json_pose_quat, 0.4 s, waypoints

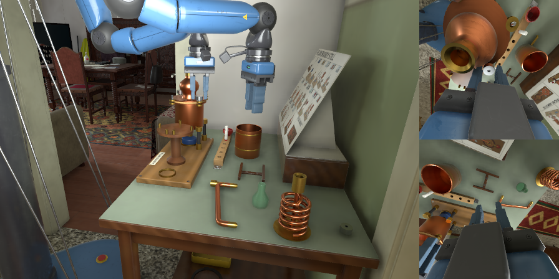R 640 -68 994, 0 -1 -100, 25 -97 1, 30. L 493 102 992, 0 0 -100, 100 0 0, 30. Base. Camera 473 -802 1176, 6 93 -35, 100 -6 2
{"right": {"position": [0.640, -0.068, 0.994], "rotation": [0.003, 0.992, 0.128, -0.002], "gripper": 0.030}, "left": {"position": [0.493, 0.102, 0.992], "rotation": [0.001, 0.708, 0.706, 0.000], "gripper": 0.030}, "base": [0.000, 0.000, 0.000]}

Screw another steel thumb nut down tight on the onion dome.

{"left": {"position": [0.494, 0.102, 0.992], "rotation": [0.001, 0.709, 0.705, 0.000], "gripper": 0.000}}
